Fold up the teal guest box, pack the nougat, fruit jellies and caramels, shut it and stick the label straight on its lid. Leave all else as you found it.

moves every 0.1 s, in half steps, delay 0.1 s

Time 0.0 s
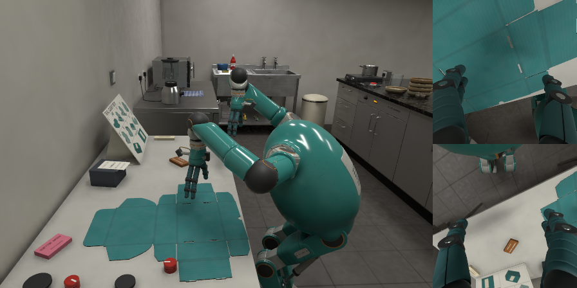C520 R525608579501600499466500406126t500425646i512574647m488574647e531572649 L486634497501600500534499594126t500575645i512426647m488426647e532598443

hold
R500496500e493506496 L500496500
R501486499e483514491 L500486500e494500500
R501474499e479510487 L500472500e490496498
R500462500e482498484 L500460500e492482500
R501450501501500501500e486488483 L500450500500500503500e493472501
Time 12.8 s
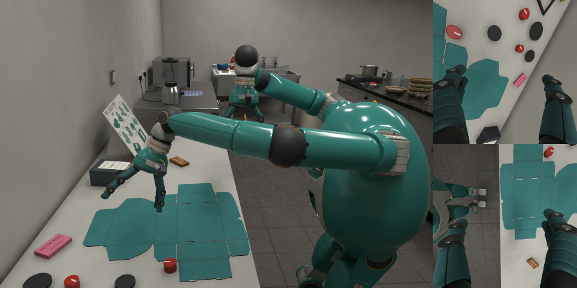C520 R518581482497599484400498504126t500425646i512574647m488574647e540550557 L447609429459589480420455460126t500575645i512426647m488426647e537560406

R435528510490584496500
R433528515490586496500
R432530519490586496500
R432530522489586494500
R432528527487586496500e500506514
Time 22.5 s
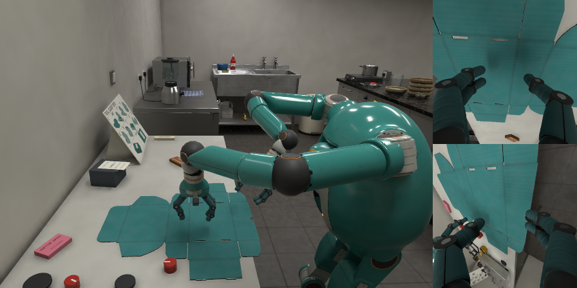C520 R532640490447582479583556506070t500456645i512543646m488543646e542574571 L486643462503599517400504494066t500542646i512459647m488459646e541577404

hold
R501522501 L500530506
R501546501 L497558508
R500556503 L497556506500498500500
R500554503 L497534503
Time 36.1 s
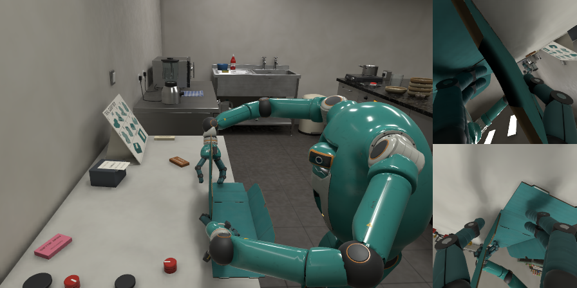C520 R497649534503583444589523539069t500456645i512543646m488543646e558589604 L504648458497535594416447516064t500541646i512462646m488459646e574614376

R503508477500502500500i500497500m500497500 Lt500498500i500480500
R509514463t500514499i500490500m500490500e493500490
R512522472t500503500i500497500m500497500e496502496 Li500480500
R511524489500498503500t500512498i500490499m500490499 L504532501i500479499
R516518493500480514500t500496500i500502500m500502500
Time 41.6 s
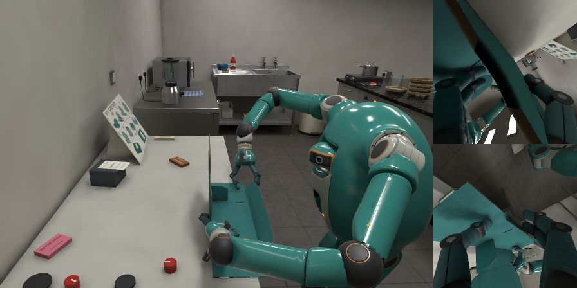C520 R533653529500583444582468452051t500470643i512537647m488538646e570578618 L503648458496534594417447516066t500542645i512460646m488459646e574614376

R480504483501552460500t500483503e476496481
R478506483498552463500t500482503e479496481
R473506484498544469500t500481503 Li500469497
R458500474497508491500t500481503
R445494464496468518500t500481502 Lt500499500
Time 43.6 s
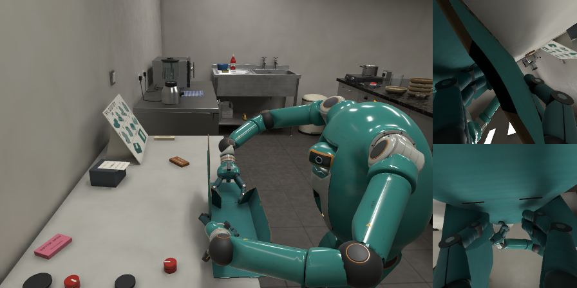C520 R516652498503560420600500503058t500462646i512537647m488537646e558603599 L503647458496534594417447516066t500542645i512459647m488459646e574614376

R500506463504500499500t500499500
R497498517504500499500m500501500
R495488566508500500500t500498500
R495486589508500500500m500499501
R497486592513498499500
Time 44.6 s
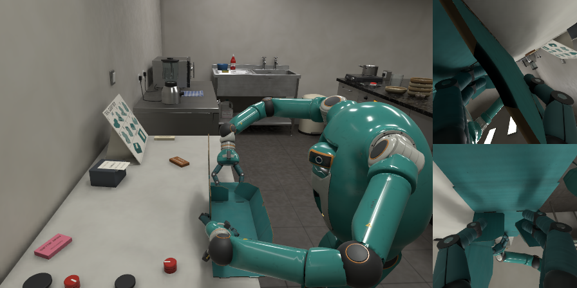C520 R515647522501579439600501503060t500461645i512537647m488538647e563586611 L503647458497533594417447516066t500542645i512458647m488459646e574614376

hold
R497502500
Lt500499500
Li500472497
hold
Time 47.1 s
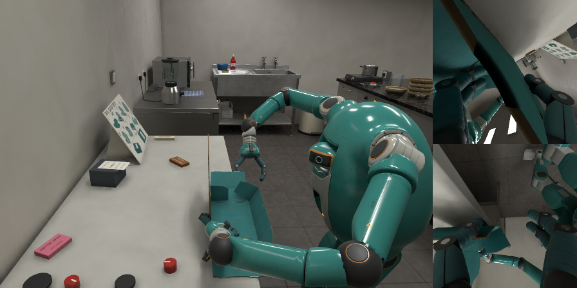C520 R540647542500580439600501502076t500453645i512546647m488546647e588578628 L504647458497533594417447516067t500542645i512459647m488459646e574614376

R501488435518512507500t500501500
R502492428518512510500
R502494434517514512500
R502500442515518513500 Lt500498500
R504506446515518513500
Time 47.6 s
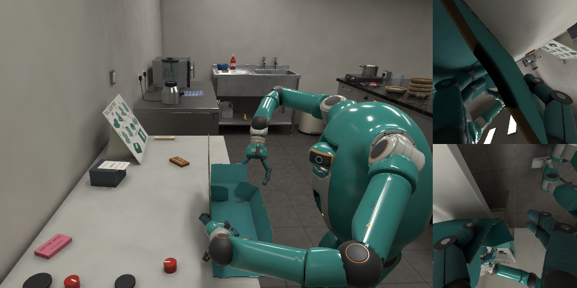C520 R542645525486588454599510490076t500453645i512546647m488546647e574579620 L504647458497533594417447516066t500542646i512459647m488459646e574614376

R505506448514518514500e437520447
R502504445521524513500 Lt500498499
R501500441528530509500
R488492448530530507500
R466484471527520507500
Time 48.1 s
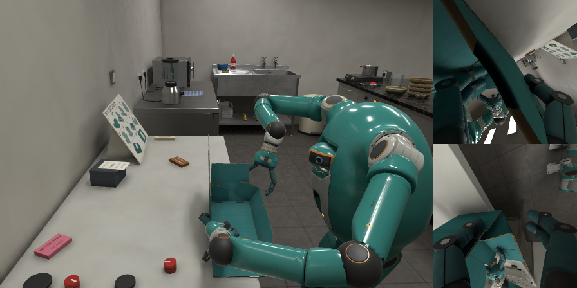C520 R542645512469593479593524473075t500453645i512546647m488546647e552584597 L504647458497533594417447516066t500542645i512459647m488459646e574614376

R448474484522510512500
R438464485520504520500
R448468481517492520500e479464456
R469482480514476512500t500499501 Li500474498
R483494480511466503500
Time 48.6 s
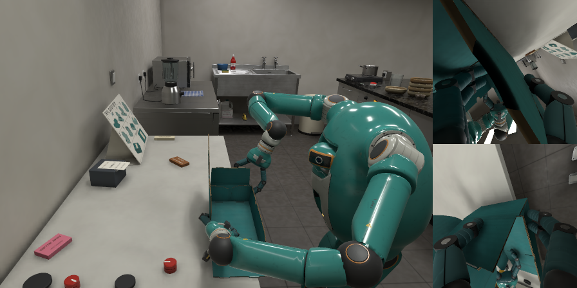C520 R529638508457590494589542482077t500454646i512546647m488549647e546576584 L504648458497534594417447516066t500542645i512459647m488459646e574614376

R488496479511462500500m500499500
R489502474511466494500t500504500i500496500m500496500
R489512472512476483500t500510499i500491500m500492500
R491520470513482476500t500517498i500485499m500487500
R492524472513484473500 Lt500498500
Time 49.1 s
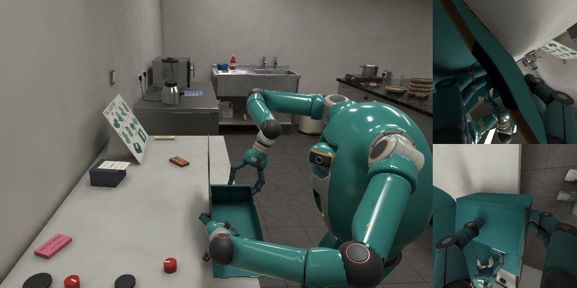C520 R527640502467594494594533509069t500458646i512545647m488544647e544574578 L504647458497534594417447516066t500542645i512459647m488459646e574614376

R492518480512484472500i500488499 Li500475498
R492504491510482468500m500493499
R494496500509482463500t500501500i500491500m500496499
R494494506509482463500t500498501i500493500m500499500 Li500474498
R494492506509482463500t500497501i500495500m500501500
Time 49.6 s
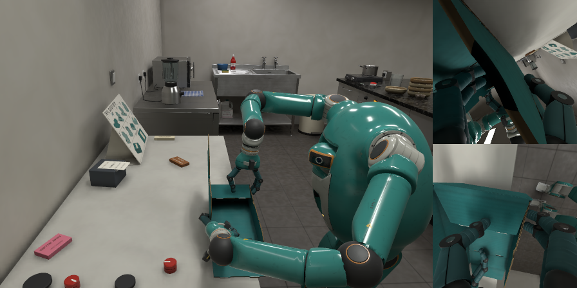C520 R527640500496600500596504527058t500465645i512542647m488539646e542574572 L504648458497533594417447516066t500542645i512459647m488459646e574614376

R496492507509482463500t500496501i500496500m500503501
R496496507507474470500t500501500i500494500m500499500
R496502510504464485500t500494500i500502500m500501500
R494504511502456493500t500488500i500508500m500506500 Lt500497500
R493504513500454497500t500485500
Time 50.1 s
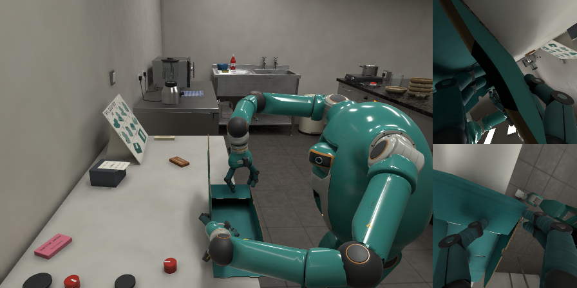C520 R526638502513599508584485552063t500460645i512540647m488541647e541574567 L504648458497534594417447516066t500542645i512459647m488459646e574614376

R493504513501454499500t500486500
R493504513501454499500t500491500
R491504511501454499500
R490504513501456499500t500498500
R493504513500454497500t500501500
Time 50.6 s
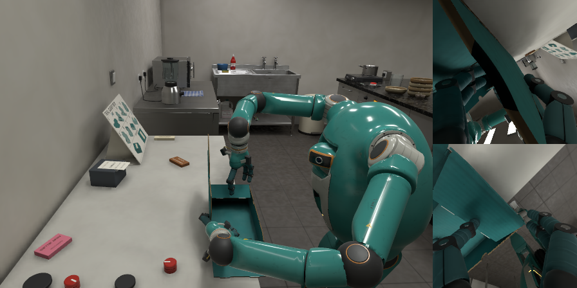C520 R524638506508599513554485583082t500446645i512546646m488546647e541574568 L504648458497533594417447516066t500542645i512459647m488459646e574614376

R493504513500454497500t500502500
R491510511499456501500t500504500
R486524511490456507500t500505500
R483534511483454508500t500506500
R483536511483454508500t500505501
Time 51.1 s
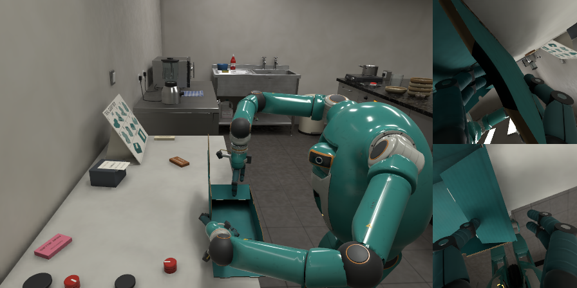C520 R522642509498600507514493599079t500449645i512546646m488546647e543576575 L504648458497533594417447516066t500542645i512459647m488459646e574614376

R486538514487464510500t500505501
R493544521494482511500t500505501
R497538520498496510500 Lt500498501
R497520511
R497506503
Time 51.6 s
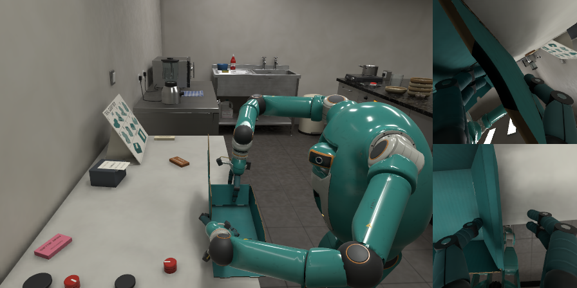C520 R520650512490599499497500600075t500453646i512546646m488546647e545581583 L504648458497533594417447516066t500542646i512459647m488459646e574614376

Rt500502500
hold
R497504500t500499500i500495500m500495500 Lt500498499
R496504496
R496504493i500495500
R499504493i500495500m500495500
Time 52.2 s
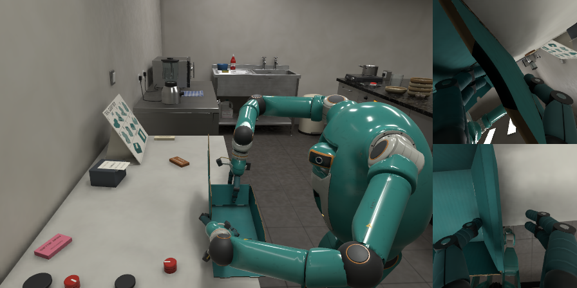C520 R520650512490599500497500600073t500452646i512542646m488542647e545581582 L504648458497533594417447516066t500542646i512459647m488459646e574614376

R499504493i500495500m500495500
R496504493i500495500m500495500
R496504493500498500500i500495500m500495500
R497502494i500495500m500495500
R499502493i500495500m500495500
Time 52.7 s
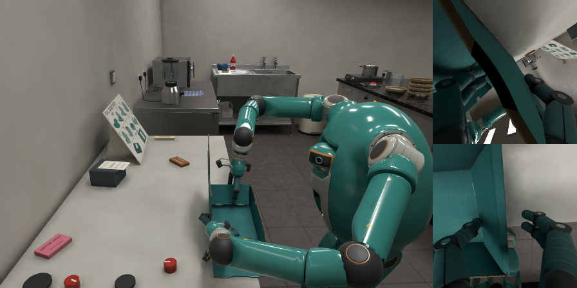C520 R520651510490599499497500600066t500452646i512535647m488535647e544581580 L504648458497533594417447516066t500542646i512459647m488459646e574614376

R497504491i500495500m500495500
R497504491i500495500m500495500
R497504494i500495500m500495500
R497504494i500495500m500494500
R496504493i500495500m500494500
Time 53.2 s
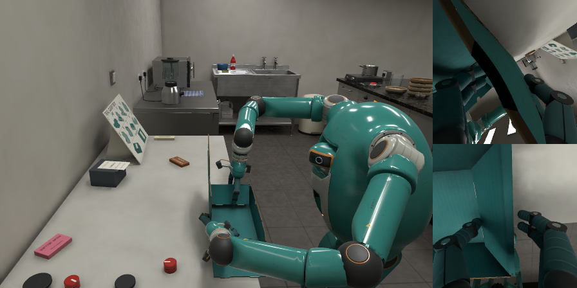C520 R520651508490599499497500600060t500452646i512528647m488528647e544582579 L504648458497534594417447516066t500542646i512459647m488459646e574614376

R497502494i500495500m500494500
R499502499i500495500m500494500
R499504501i500495500m500494500
R499504504i500495500m500494500
R499504504i500495500m500494500 Li500475497
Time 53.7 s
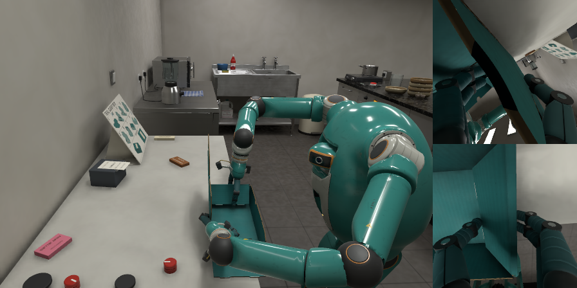C520 R520652508489599499497500600052t500452646i512521647m488520647e544582578 L504648458497533594417447516066t500542646i512459647m488459646e574614376

R497504503i500495500m500494500
R497504503i500495500m500497500
R499504504i500495500m500500499
R499504504t500501500i500495500 Li500475498
R499504504i500495500
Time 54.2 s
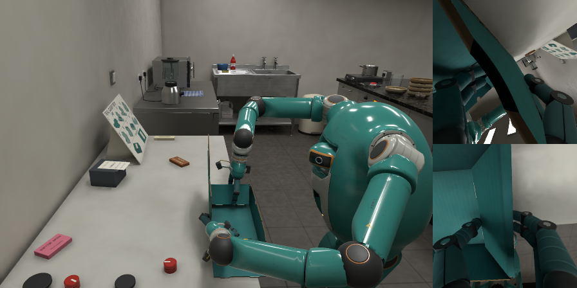C520 R520652509489599499497500600048t500451646i512515647m488517646e544582579 L504648458497533594417447516066t500542645i512459647m488459646e574614376

R497504503t500508500i500497499m500495499
R497504503m500494499
R497504503t500509500m500494499
Rt500507499i500496498m500495499
Rt500507499i500495498m500495499
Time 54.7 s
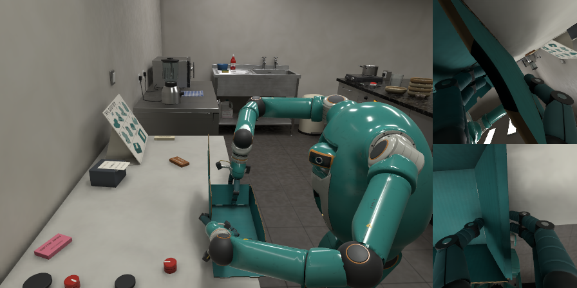C520 R519653509490599499497500600038t500457646i512512646m488512646e544582580 L504648458497534594417447516066t500542645i512459647m488459646e574614376

Rt500507500i500494499m500494499
Rt500508500i500494499m500493499
Rt500509499i500493498m500492498
Rt500509498i500491497m500491497
Rt500510499i500490497m500489497
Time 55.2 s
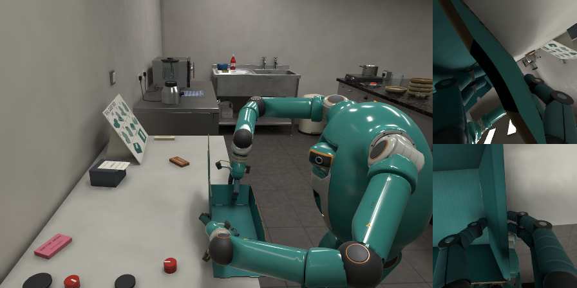C520 R519653510490599500497500600028t500463645i512509646m488509646e544582580 L504648458497534594417447516066t500542645i512459647m488459646e574614376

Rt500509499i500489497m500488496
Rt500509499i500488496m500487496
Rt500509499i500487496m500486495
Rt500508498i500488495m500487494
Rt500509498i500487495m500486494
R500506492t500510497i500487494m500486493
R499510490t500511497m500485493
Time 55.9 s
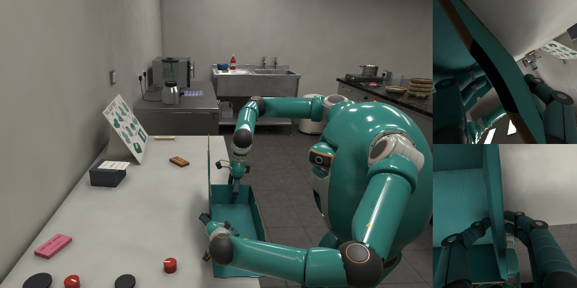C520 R519653511490599500497499600019t500468645i512505646m488505646e544582580 L504648458497534594417447516066t500542645i512459647m488459646e574614376

R499512490t500512497i500486493
R499514490t500512497m500484492
Rt500513497i500485493
R499514490t500515496i500486493m500486493
hold
Rt500517496i500485493m500485493
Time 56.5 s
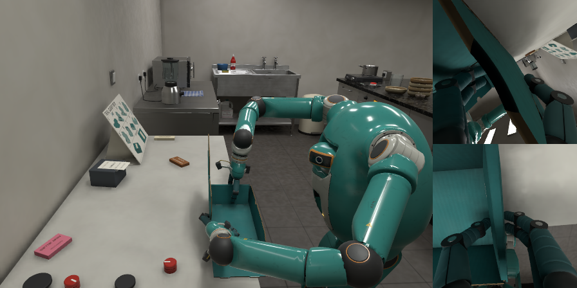C520 R519653511489599500497500600018t500469644i512504645m488505645e544583580 L504648458497534594417447516066t500542645i512459647m488459646e574614376

hold
Rt500518495i500483492m500483492
Lt500497499
Rt500518494i500482491m500482491
hold
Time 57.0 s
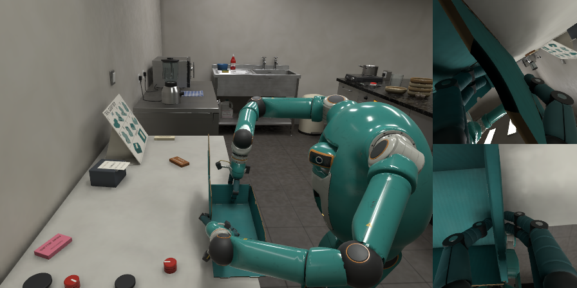C520 R519653511489599500497500600014t500473644i512504645m488504645e544583580 L504648458497534594417447516066t500542645i512459647m488459646e574614376

Rt500517494i500482491m500482491 Li500474499
Lt500497500
Rt500510496
hold
Li500474498
Lt500497501
hold
Rt500508497i500488494m500487494
Rt500503499i500495498m500495498
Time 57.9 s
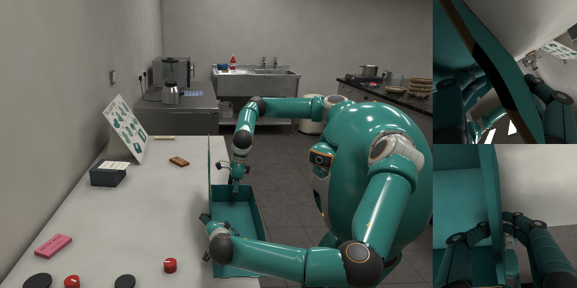C520 R519654511489599500497499600004t500480642i512501644m488501644e544583581 L504648458497534594417447516066t500542646i512459647m488459646e574614376

R500506486t500499500i500501500m500501500
R499480484499498501500 Li500474497
R500448486499498504500
R497426489497500508500 Lt500498499
R497422494497500508500t500502500
R494436508500500506500t500504500i500494497m500494497
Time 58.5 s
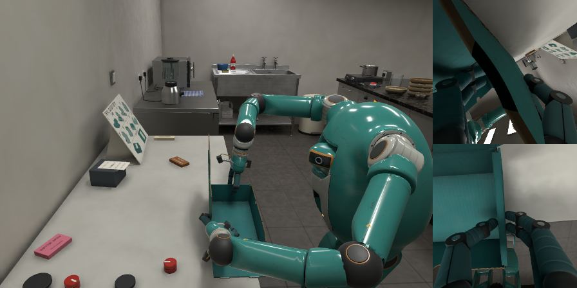C520 R519642510485599499497500600011t500479642i512507646m488507646e545576582 L504647458497533594417447516066t500542646i512459647m488459646e574614376

R491456523500500503500t500506500i500493497m500493497
R493486521t500505501i500504500m500503500
R497512508t500501502i500513502m500513502
R497524500t500498503i500515503m500514503
R496526499t500497502m500511502
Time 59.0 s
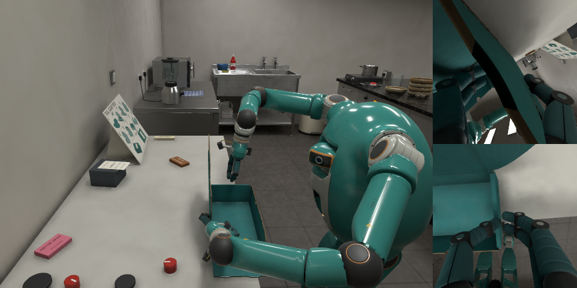C520 R518636514483599499497500600007t500485643i512509645m488509645e546574585 L504648458497534594417447516066t500542645i512459647m488459646e574614376

R497526500t500497502i500506502m500506502 Lt500498500
R499532501i500503501m500503501
R499532504t500494503
R498532507504500499500t500492505m500501500
Rt500490506
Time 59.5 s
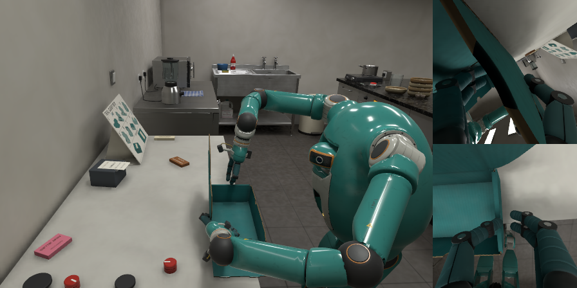C520 R518638512482598497496502600013t500487642i512517647m488517647e546575585 L504648458497533594417447516066t500542645i512460647m488459646e574614376

Rt500489506
Rt500488506
Rt500487506
R497528506t500483506i500503500m500502500 Li500473497
R499506490506500500500t500472505i500511500m500511500e492490480
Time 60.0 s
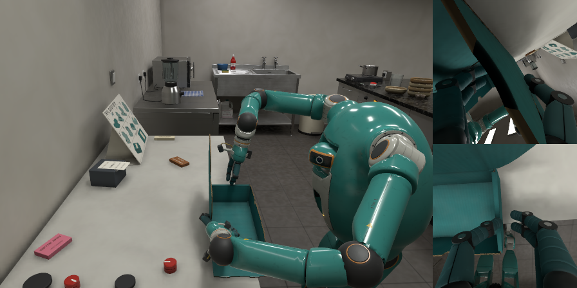C520 R518638513482598497496502600015t500486643i512518647m488518647e546575585 L504648458497534594417447516066t500542645i512460647m488459646e573614376

R502478467507500504500t500468505i500512500m500512500
R502470431508500511500t500475502
R504478407511500517500t500500499
R500516414510500516500t500510498 Li500473497
R494546436506500511500t500511498
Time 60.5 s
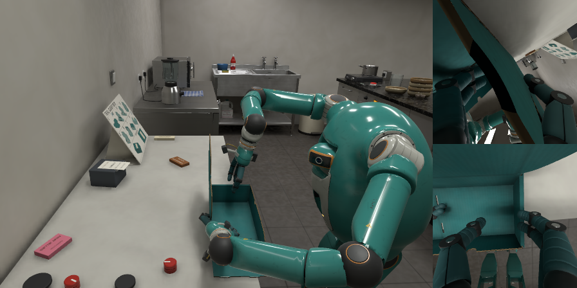C520 R519635496472596505496494600050t500462647i512529647m488529647e541571566 L504648458497534594417447516065t500542645i512459647m488459646e574614376

R486570466503500506500
R482582487
R484572498
R492558500499500501500t500501500 Lt500499500
R496546501
